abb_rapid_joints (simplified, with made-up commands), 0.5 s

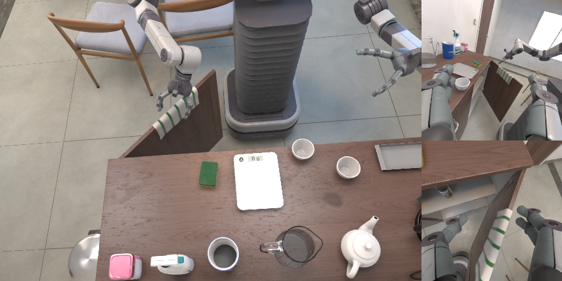R joints -1 54 -4 118 -158 84 -51, 481 -441 913, 44 -39 -80, -32 -91 27, 87, tips 0 -52 146, 12 51 146, -12 51 146. L joints 13 22 14 90 -75 93 -154, 501 250 1098, 20 -98 -8, -96 -21 20, 126, tips 0 75 145, 12 -74 147, -12 -74 147. Torso joints 327. Camera 1113 -227 1971, -42 -6 -91, 4 100 -8
T_ROB_R: MoveAbsJ [-0.9,54.5,-3.6,118.2,-158.4,84.3,-51.4], v10, fine, tool0;
T_ROB_R: g_MoveTo 86.8;
T_ROB_R: Set_thumb [0.0,-52.4,145.7];
T_ROB_R: Set_index [11.5,51.4,146.4];
T_ROB_R: Set_middle [-11.5,51.4,146.4];
T_ROB_L: MoveAbsJ [12.8,21.8,13.9,89.6,-74.7,93.1,-154.4], v10, fine, tool0;
T_ROB_L: g_MoveTo 126.1;
T_ROB_L: Set_thumb [0.0,75.2,145.4];
T_ROB_L: Set_index [11.5,-74.1,146.5];
T_ROB_L: Set_middle [-11.5,-74.1,146.5];
Set_torso [326.9];

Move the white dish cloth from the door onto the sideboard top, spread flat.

T_ROB_R: MoveAbsJ [10.7,70.4,-31.7,112.9,-162.7,76.0,-9.4], v300, fine, tool0;
T_ROB_R: g_MoveTo 73.0;
T_ROB_R: Set_thumb [0.0,-45.1,145.8];
T_ROB_R: Set_index [11.5,42.8,146.4];
T_ROB_R: Set_middle [-11.5,42.8,146.4];
T_ROB_L: MoveAbsJ [12.8,21.8,13.9,89.7,-74.7,93.1,-154.2], v10, fine, tool0;
Set_torso [325.6];
